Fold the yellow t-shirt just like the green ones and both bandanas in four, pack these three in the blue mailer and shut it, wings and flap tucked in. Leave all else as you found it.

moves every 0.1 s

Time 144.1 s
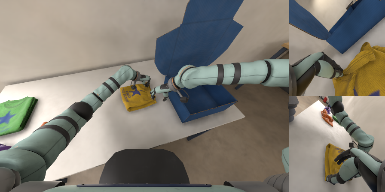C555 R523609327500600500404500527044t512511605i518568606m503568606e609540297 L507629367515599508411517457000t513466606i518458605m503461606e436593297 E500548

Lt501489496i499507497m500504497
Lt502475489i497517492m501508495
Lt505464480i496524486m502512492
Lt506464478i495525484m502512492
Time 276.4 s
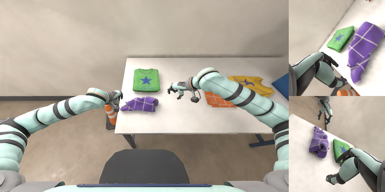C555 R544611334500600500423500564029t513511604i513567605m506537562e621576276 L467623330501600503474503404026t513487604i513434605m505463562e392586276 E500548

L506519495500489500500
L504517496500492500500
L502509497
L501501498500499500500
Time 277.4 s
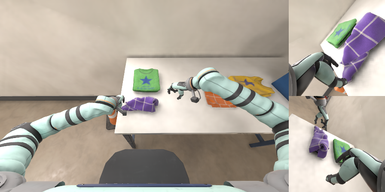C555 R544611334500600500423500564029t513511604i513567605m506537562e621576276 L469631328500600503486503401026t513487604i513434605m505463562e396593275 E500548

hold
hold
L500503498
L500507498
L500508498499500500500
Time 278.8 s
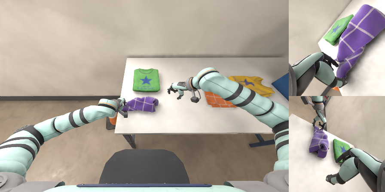C555 R544611334500600500423500564029t513511604i513567605m506537562e621576276 L469637328500600501486501401024t513486604i513435605m505463562e397596273 E500548

Lt500495500
Lt500496500i500504500
Lt500496500i500504500
Lt500496500i500504500
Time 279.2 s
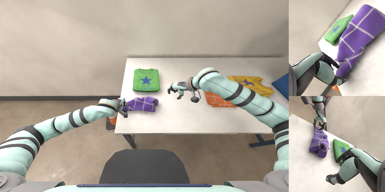C555 R544611334500600500423500564029t513511604i513567605m506537562e621576276 L469637328500600501486501401017t513482604i513440605m505463562e397596273 E500548

Lt500496500i500504500
Lt500496500i500504500
Lt500496500i500504500
Lt500496500i500504500
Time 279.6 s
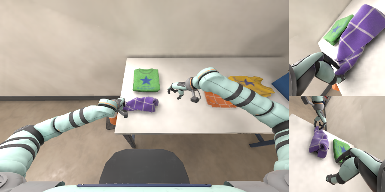C555 R544611334500600500423500564029t513511604i513567605m506537562e621576276 L469637328500600501486501401011t513477605i513445605m505463562e397596273 E500548

Lt500496500i500504500
Lt500496500i500504500
Lt499496500i500504500
Lt499495500i500504500
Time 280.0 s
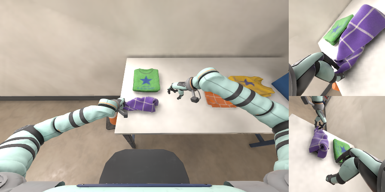C555 R544611334500600500423500564029t513511604i513567605m506537562e621576276 L469637328500600501486501401003t513472605i513450605m505463562e397596273 E500548

Lt500495500i501505500
Lt500495500i500505500
Lt500495500i500505500
Lt500495500i501506500
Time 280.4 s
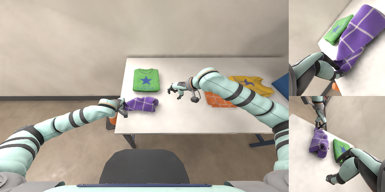C555 R544611334500600500423500564029t513511604i513567605m506537562e621576276 L469637328500600501486501401000t512467605i513454606m505463562e397596273 E500548

Lt500494500i501506499
Lt500493499i501507498
Lt501492498i501507498
Lt502484494i503515494m500500498
Lt503476489i505523489m500500497
Lt503474488i505525488
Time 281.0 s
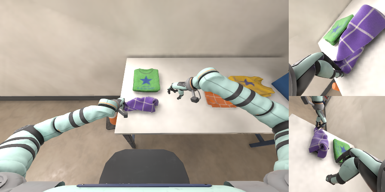C555 R544611334500600500423500564029t513511604i513567605m506537562e621576276 L469637328500600501486501401000t512467606i514456606m505463561e397596273 E500548

Lm500500497
hold
Lm500500497
hold
Lm500500497
hold
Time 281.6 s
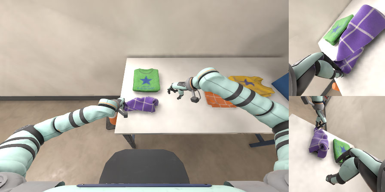C555 R544611334500600500423500564029t513511604i513567605m506537562e621576276 L469637328500600501486501401000t512468606i514457606m505463555e397596273 E500548

Lm500500498
Lm500500498
Lm500499498
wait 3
R503498499 L500491498501501500500
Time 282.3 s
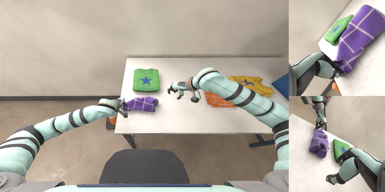C555 R544611334500600500423500564029t513511604i513567605m506537562e621576276 L469637328500600501486501401000t512468606i514457606m505462553e397596273 E500548

R506499499 L501482497501502500500
R509499499 L502475497500503500500
R511499499 L503470497500505500500
R513499499 L505465498501507500500e496482514
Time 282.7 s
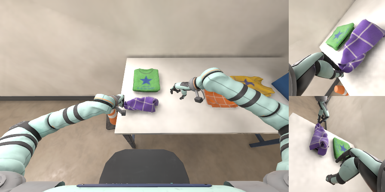C555 R549611334500600500423500564029t513511604i513567605m506537562e623575274 L470625327501600503480503402000t512468606i514457606m505462553e396592276 E500548

R514498499 L506462499502508499500
R514499499 L508461499504509499500
R514499499 L509461500505510498500
R514498500 L511461502504510498500
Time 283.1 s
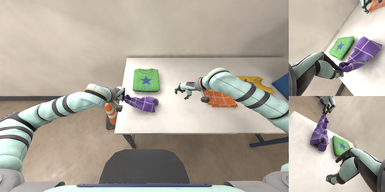C555 R555611334500600500423500564029t513511604i513567605m506537562e626573270 L474608327503600508466509406000t512468606i514457606m505462553e394584282 E500548

R514498500 L512462503504510498500
R513499500 L513465504504510498500
R511499500 L513469504504509498500
R509498500 L511475503504507498500
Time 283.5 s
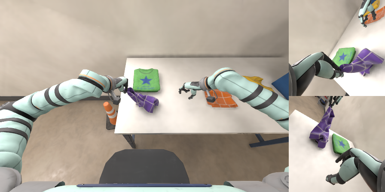C555 R561611334500600500423500564029t513511604i513567605m506537562e629571267 L480594329507599514454516413000t512468606i514457606m505462553e396576288 E500548

R506498500 L508482502503505499500
L504490501
L500496500
R500499499 L499498499
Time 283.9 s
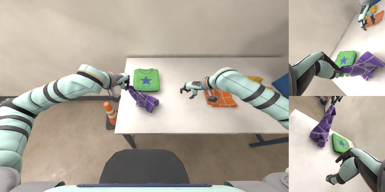C555 R562611334500600500423500564029t513511604i513567605m506537562e629570266 L482591330508598515451517415000t513468606i514457606m505462553e397574290 E500548

hold
hold
L505492499501502498500
L511483500503504497500
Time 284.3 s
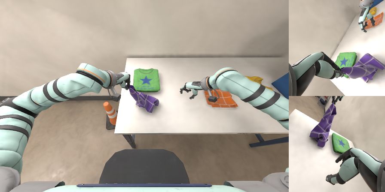C555 R562611334500600500423500564029t513511604i513567605m506537562e629570266 L484588330510598516450519416000t512468606i514457606m505462553e397574290 E500548

L516475500505506496500
L520469500506508495500
L522464501507509495500
L522460501508510494500
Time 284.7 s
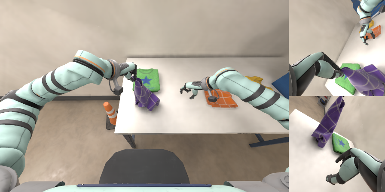C555 R562611334500600500423500564029t513511604i513567605m506537562e629570266 L493574331519595524441531425000t513467606i514457606m505462553e402570296 E500548

L520458501509510493500
L516458502509510493500
L513457503508509492500e509494507
L510456503507509491500e508495506
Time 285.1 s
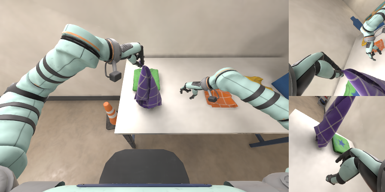C555 R562611334500600500423500564029t513511604i513567605m506537562e629571266 L501556333533589531436546439000t513467606i514456606m505462553e407565300 E500548

R499498499 L509456504507508491500e508494506
L508455505507508491500e509493507
L507454505507508491500e510492507
L506455505507508491500
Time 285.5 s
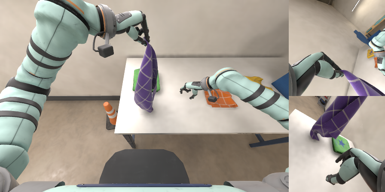C555 R562611334500600500423500564029t513511604i513567605m506537562e629570266 L505536336548580535435560452000t513467606i514456606m505462553e410561303 E500548

L504457505506507491500
L502462505506506492500
L500469504505505494500
L499476503504504495500
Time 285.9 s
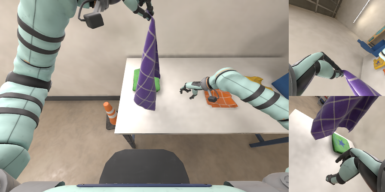C555 R562611334500600500423500564029t513511604i513567605m506537562e629570266 L506520339559572536438569463000t513467606i514456606m505462553e414556306 E500548

L499486501
hold
hold
hold
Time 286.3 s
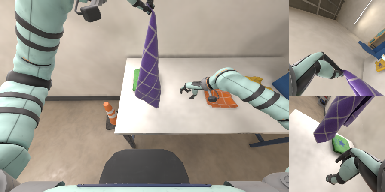C555 R562611334500600500423500564029t513511604i513567605m506537562e629570266 L506518339561571536439571464000t513467605i514456606m505462553e414555306 E500548

hold
hold
L499499498
hold
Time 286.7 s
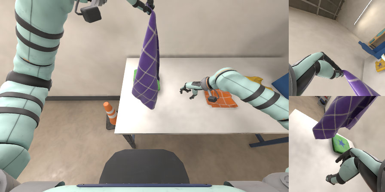C555 R562611334500600500423500564029t513511604i513567605m506537562e629570266 L506518339561571536439571464000t513467605i514456606m505462553e414556306 E500548

hold
hold
hold
hold
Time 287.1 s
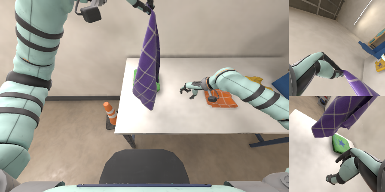C555 R562611334500600500423500564029t513511604i513567605m506537562e629570266 L506519339561571536439571464000t513467605i514456606m505462553e414556306 E500548

hold
hold
hold
hold
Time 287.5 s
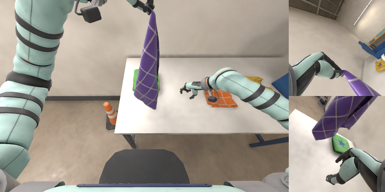C555 R562611334500600500423500564029t513511604i513567605m506537562e629570266 L506519339561571536439571464000t513467605i514456606m505462553e414556306 E500548

hold
hold
hold
hold
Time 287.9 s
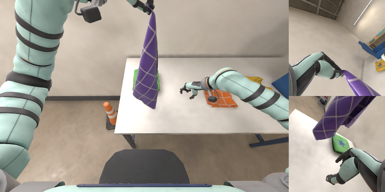C555 R562611334500600500423500564029t513511604i513567605m506537562e629570266 L506519339561571536439571464000t513467605i514456606m505462553e414556306 E500548

hold
hold
hold
hold
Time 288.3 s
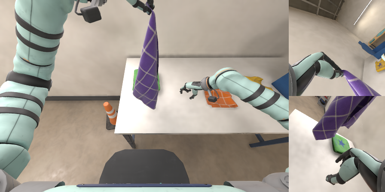C555 R562611334500600500423500564029t513511604i513567605m506537562e629570266 L506519339561571536439571464000t513467605i514456606m505462553e414556306 E500548

hold
hold
hold
hold
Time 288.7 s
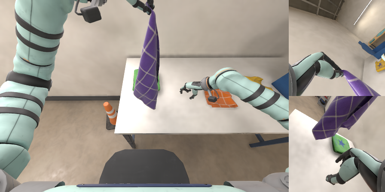C555 R562611334500600500423500564029t513511604i513567605m506537562e629570266 L506519339561571536439571464000t513467605i514456606m505462553e414556306 E500548

hold
hold
hold
hold
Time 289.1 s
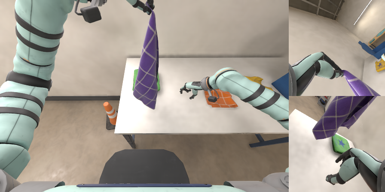C555 R562611334500600500423500564029t513511604i513567605m506537562e629570266 L506519339561571536439571464000t513467605i514456606m505462553e414556306 E500548

hold
hold
hold
hold
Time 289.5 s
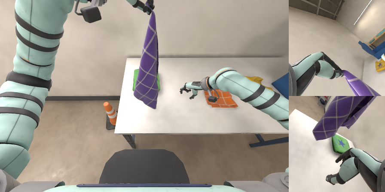C555 R562611334500600500423500564029t513511604i513567605m506537562e629570266 L506519339561571536439571464000t512467605i514456606m505462553e414556306 E500548

hold
hold
hold
hold
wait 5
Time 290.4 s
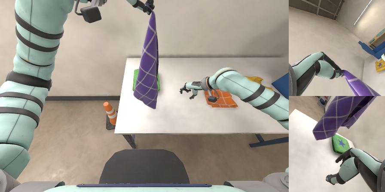C555 R562611334500600500423500564029t513511604i513567605m506537562e629570266 L506519339561571536439571464000t512466605i514456606m505462553e414556306 E500548

hold
hold
hold
hold
hold
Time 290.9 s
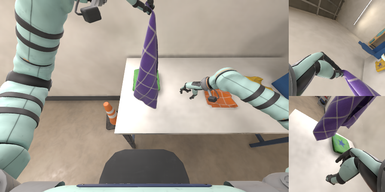C555 R562611334500600500423500564029t513511604i513567605m506537562e629570266 L506519339561571536439571464000t512466605i514456606m505462553e414556306 E500548

hold
hold
hold
hold
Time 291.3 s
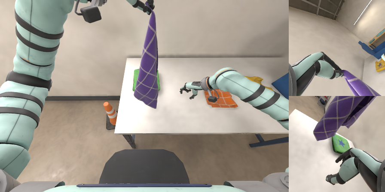C555 R562611334500600500423500564029t513511604i513567605m506537562e629570266 L506519339561571536439571464000t512466605i514455606m505462553e414556306 E500548

R498497500499501503500t500503500i500498500
R496496502498503506500t500506500i501495500
R494496503497506508500t499502500i500498500
R493495504496507510500
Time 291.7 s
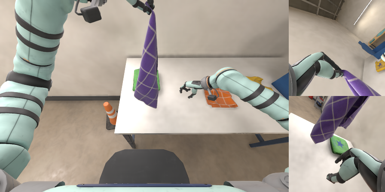C555 R560610335492600497427496568023t513514605i513564605m506537562e629571266 L506519339561571536439571464000t512466605i514455606m505462553e414556306 E500548

R492495505496508511500t500499500
R491494505496509512500
R491494505496509513500
R491494506496509514500
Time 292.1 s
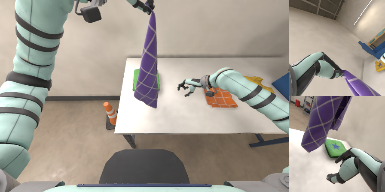C555 R556608338473596493438488577025t513513605i513565605m506537562e628574266 L506519339561571536439571464000t512466605i514455606m505462553e414556306 E500548

R491494506495510514500
R491494505495510513500
R490494505496509513500
R490495505496509513500e494515499
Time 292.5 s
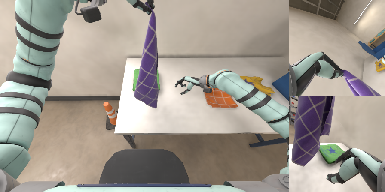C555 R552606341453588491453483587025t513513605i513565605m506537562e626578265 L506519339561571536439571464000t512466605i514455606m505462553e414556306 E500548

R491495505495509513500
R491495505495509513500
R490495505496509513500
R490495504496510514500
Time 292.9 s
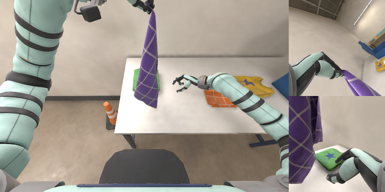C555 R547604344435576493469482593025t513513605i513565605m506537562e624583264 L506518339561571536439571464000t512466605i514455606m505462553e414555306 E500548

R490495504495510514500
R490495505496509513500
R490495505496509513500
R490495504495509513500
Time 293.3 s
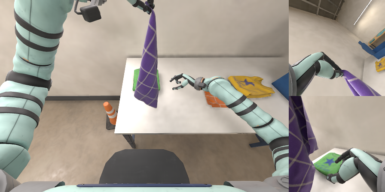C555 R543602346420560498486485598025t513513605i513565605m506537562e621589263 L506518339561571536439571464000t512466605i514455606m505462553e414555306 E500548

R490495504495509513500
R490495504496509513500
R490495504496510513500
R490495504495510513500
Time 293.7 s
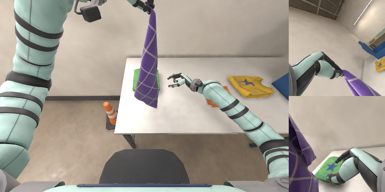C555 R538599349410543506503491600025t513513605i513565605m506537562e617595262 L506518339561571536439571464000t512466605i514455606m505462553e414555306 E500548

R490495504496509512500
R491496503497507511500
R493496502497506509500
R495497502498505506500
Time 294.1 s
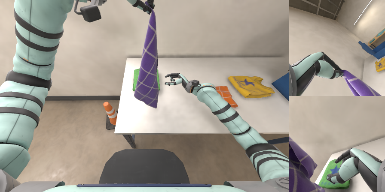C555 R534598351405528515515499599025t513513605i513565605m506537562e611603260 L506518339561571536439571464000t512466605i514455606m505462553e414555306 E500548

R497498501499503503500
hold
hold
hold
hold
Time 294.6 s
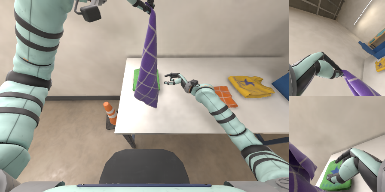C555 R534597352405526517518500598025t513513605i513565605m506537562e608605260 L506518339561571536439571464000t512466605i514455606m505462553e414555306 E500548

hold
hold
hold
hold
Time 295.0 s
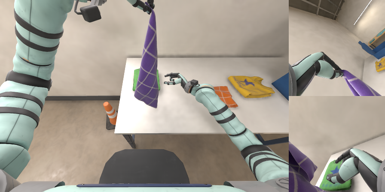C555 R534597352405526517517500598025t513513605i513565605m506537562e608605260 L506518339561571536439571464000t512466605i514455606m505462553e414555306 E500548

hold
hold
hold
hold
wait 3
